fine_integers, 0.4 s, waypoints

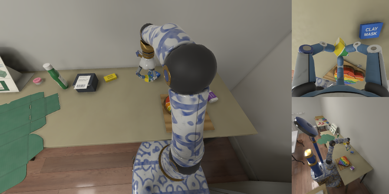R 493 105 76, 1 0 -100, 10 -99 0, 30, tips 0 -24 133, 20 11 133, -19 11 132. Base. Camera 13 147 535, 59 -4 -81, -6 -100 0
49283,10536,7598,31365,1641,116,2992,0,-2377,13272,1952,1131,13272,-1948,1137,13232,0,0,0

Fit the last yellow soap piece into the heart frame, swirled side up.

42802,-483,7738,30697,-6517,78,1534,0,-1573,12771,953,532,12670,-946,539,12630,-4,13,1
